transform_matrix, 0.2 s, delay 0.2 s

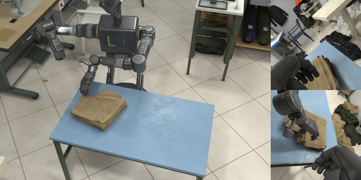R 376 -354 323, -14 -15 -98, 69 70 -21, 34, tips 15 22 124, 21 72 125, 4 71 125, -13 72 122, -27 74 109. L 491 -178 118, 20 -7 -98, -93 30 -21, 48, tips 15 -15 124, 21 -78 125, 4 -79 125, -13 -79 122, -27 -82 110. Base. Camera 1932 336 1565, -71 -8 -70, -11 99 -1
right matrix: -0.713 0.687 -0.141 0.376 0.701 0.697 -0.152 -0.354 -0.006 -0.208 -0.978 0.323; gripper: 0.034; thumb: 0.015 0.022 0.124; index: 0.021 0.072 0.125; middle: 0.004 0.071 0.125; ring: -0.013 0.072 0.122; little: -0.027 0.074 0.109
left matrix: -0.310 -0.930 0.199 0.491 -0.951 0.303 -0.065 -0.178 0.000 -0.210 -0.978 0.118; gripper: 0.048; thumb: 0.015 -0.015 0.124; index: 0.021 -0.078 0.125; middle: 0.004 -0.079 0.125; ring: -0.013 -0.079 0.122; little: -0.027 -0.082 0.110
base: 0.000 0.000 0.000

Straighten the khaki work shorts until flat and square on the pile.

right matrix: -0.713 0.687 -0.142 0.376 0.701 0.697 -0.152 -0.354 -0.006 -0.208 -0.978 0.322; thumb: 0.014 0.022 0.124; index: 0.021 0.071 0.125; ring: -0.013 0.071 0.122
left matrix: -0.310 -0.930 0.197 0.490 -0.951 0.303 -0.064 -0.181 0.000 -0.207 -0.978 0.079; gripper: 0.049; index: 0.021 -0.079 0.125; ring: -0.013 -0.080 0.122
